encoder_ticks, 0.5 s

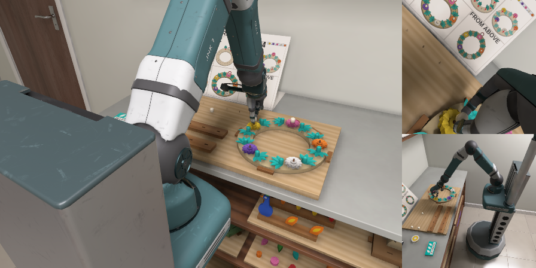R joints -5 38 110 -5 0, 628 64 79, 0 0 -100, 100 9 0, 3, tips 15 33 125, 16 59 126, 7 44 65. Torso joints 642. Base. Camera -195 -259 595, 69 46 -56, 54 -84 -3
1992,2483,3299,1989,2044,3,15,33,125,16,59,126,7,44,65,642,0,0,2048

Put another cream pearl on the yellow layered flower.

1993,2500,3294,1977,2044,0,16,43,123,18,51,124,7,44,64,642,0,0,2048
